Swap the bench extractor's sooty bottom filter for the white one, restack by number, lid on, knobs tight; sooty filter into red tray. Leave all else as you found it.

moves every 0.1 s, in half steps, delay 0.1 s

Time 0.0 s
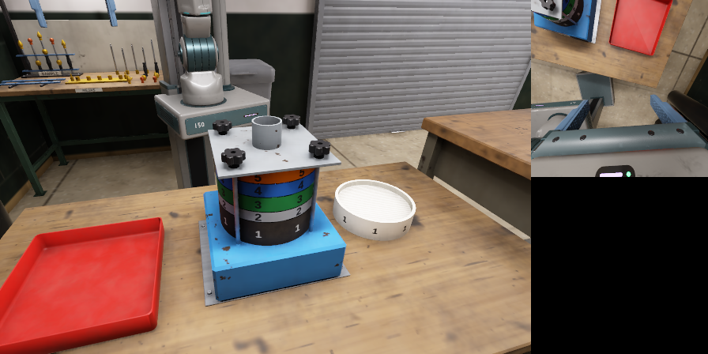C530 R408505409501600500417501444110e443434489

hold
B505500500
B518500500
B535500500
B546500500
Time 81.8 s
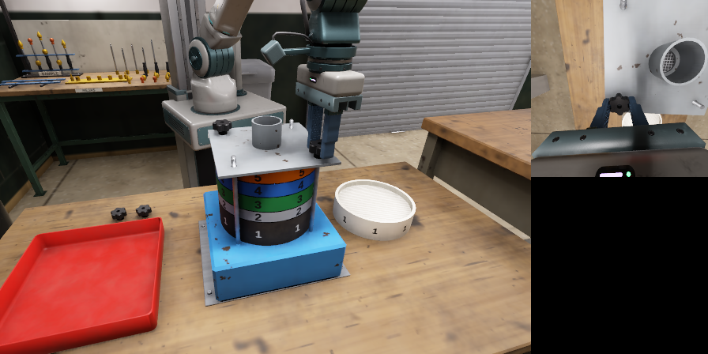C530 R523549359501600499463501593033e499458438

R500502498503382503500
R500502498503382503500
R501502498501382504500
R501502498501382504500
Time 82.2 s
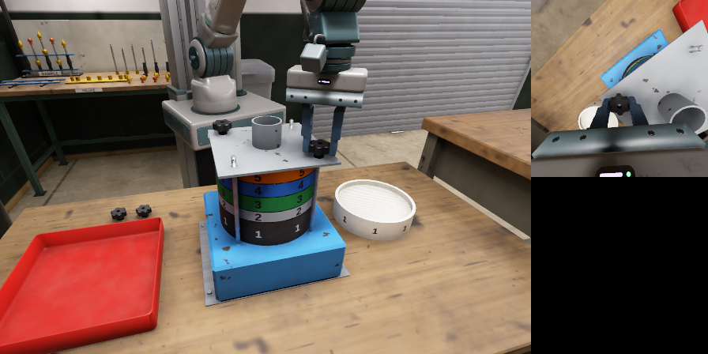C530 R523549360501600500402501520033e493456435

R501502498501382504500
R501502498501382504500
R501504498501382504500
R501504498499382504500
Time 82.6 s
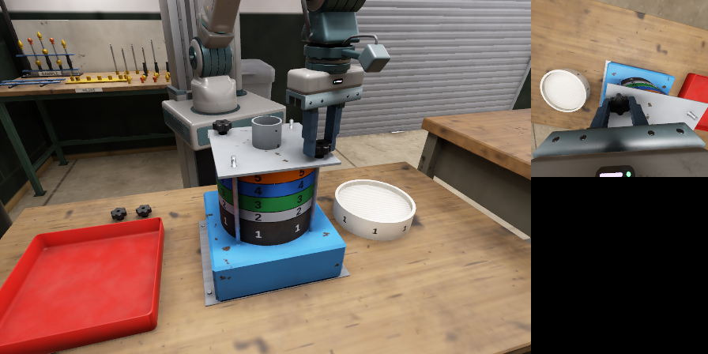C530 R523548360502600500421501438033e487456432

R501504498499382504500
R503504497499382502500
R503504497499382502500
R504504499499382502500
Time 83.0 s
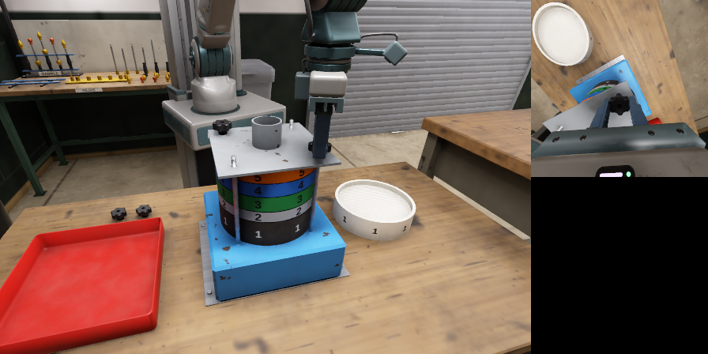C530 R523548359501600501486501401033e481456429

R504504499499382502500
R504504499498382500500e483504490
R504504499500382500500
R504504499500400500500
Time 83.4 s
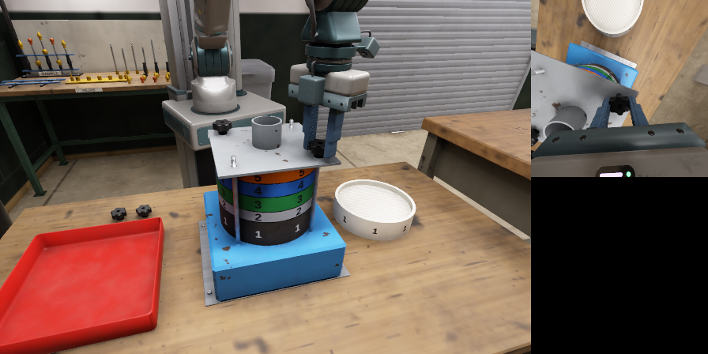C530 R523548359500600501567500426033e476457426

R502504500500444500500
hold
hold
R500500500500500500500
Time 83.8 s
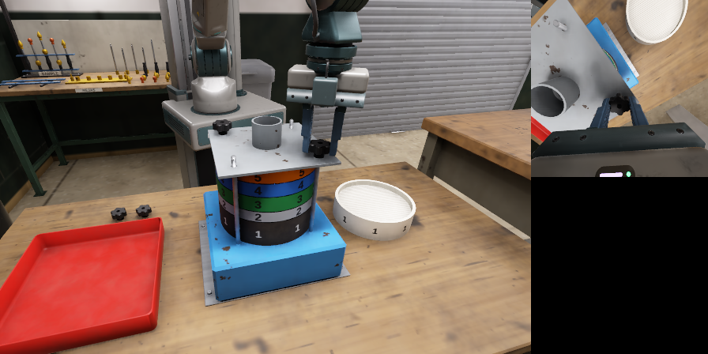C530 R523548359500600500597500474033e474458424

hold
hold
hold
R502500500500500500512
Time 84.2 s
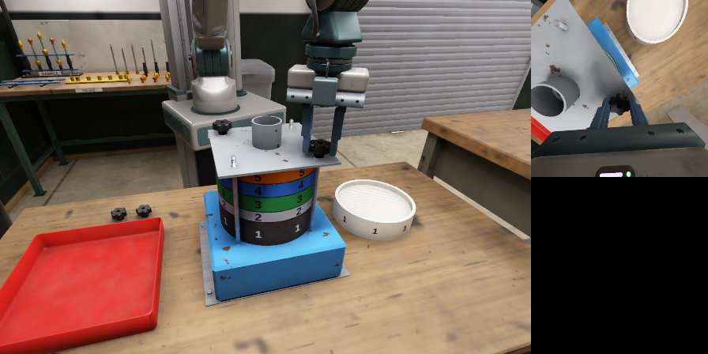C530 R523548359500600500597500474033e474458424

hold
R500500500500502500500
R498502500500532500500
R500504502498578500500
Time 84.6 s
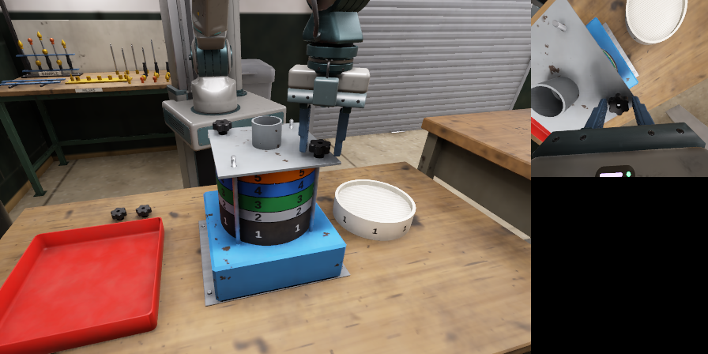C530 R523548359500600500596500472045e474458424

R502502501498608500500
R502500500500616500500
R500500498500618500500
R498500500498618500500
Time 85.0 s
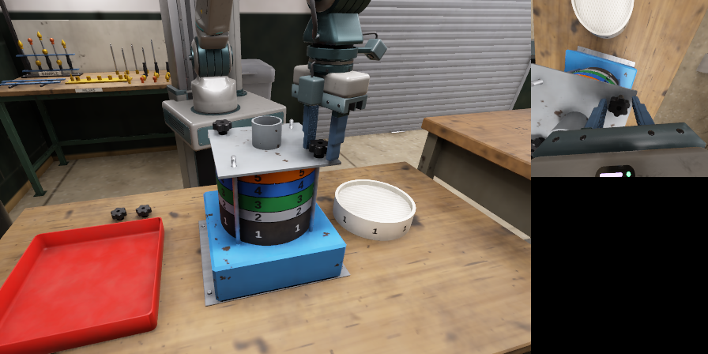C530 R523549359500600500548500412045e478457427

R500498502498618500500
R500498500500618500500
R500500498500618500500
R498502500498616500500
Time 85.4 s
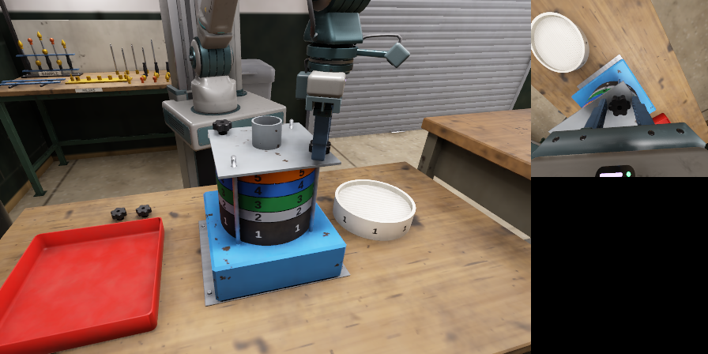C530 R523549359500600500463500407045e484456430

R499500502498616500500
R500498500500618500500
R500500498500618498500
R500500500498618500500
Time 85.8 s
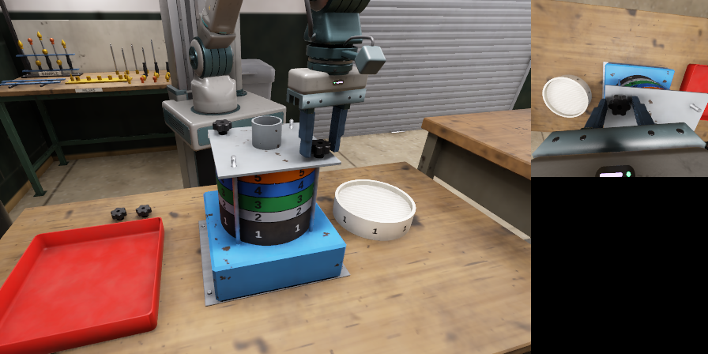C530 R523549359500600501405500468045e489456433

R499498502498618500500
R500500500498618500500
R500502498500616500500
R500500500500616498500
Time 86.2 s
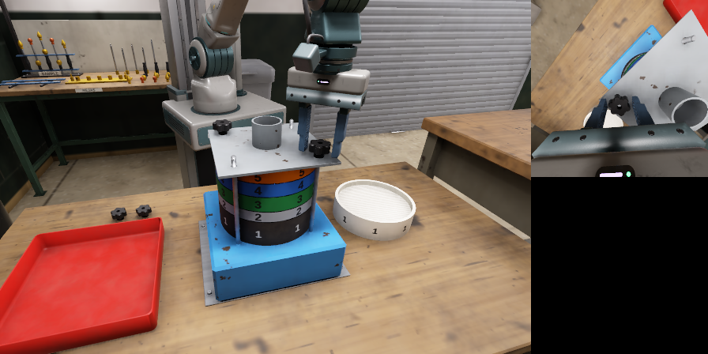C530 R523549359500600500415500552045e495457436

R500498500498618499500
R498498500498618500500
R500500500500618500500
R500502500500618500500
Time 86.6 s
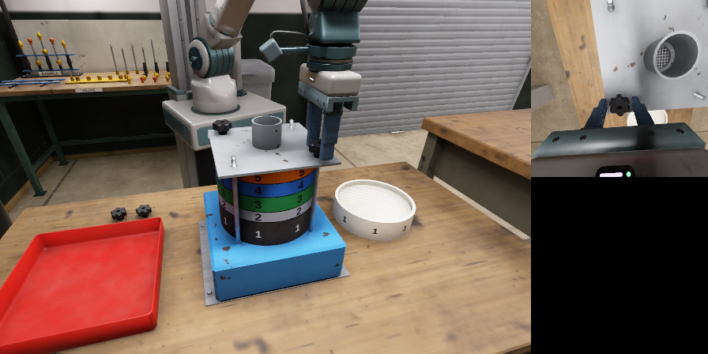C530 R523548359500600500474500597045e501459438

R500500500498618500500
R500498500498616500500
R500500500498586500500
R500500500500540500460
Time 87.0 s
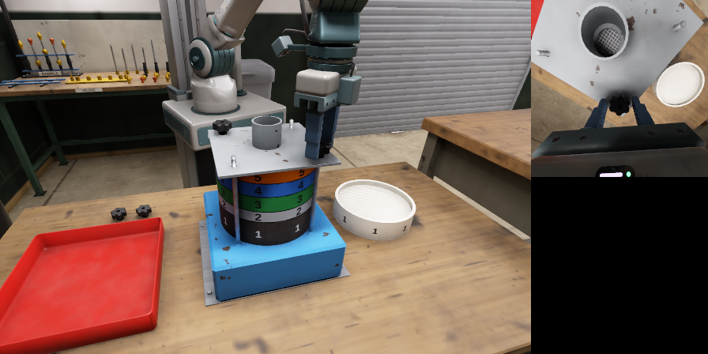C530 R523549359500600500564500577045e508462441

R499500502500510500460
R498500500500500500460
R498500500500500500490
R498500500498498500490
R498500500500468500490
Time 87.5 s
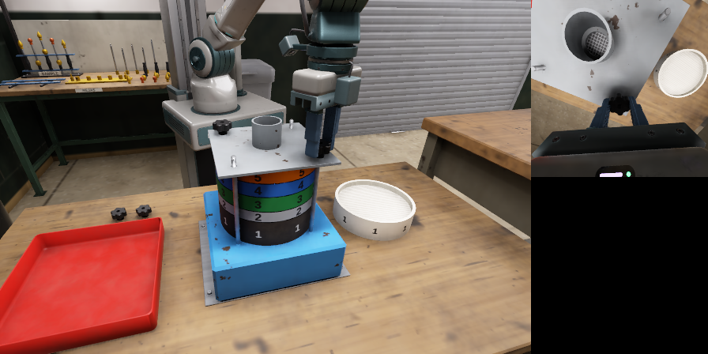C530 R523549359500600500571500570033e509462441

R498500500500422500500
R498500500500392500500
R498500500500384500500
R498500499500382502500
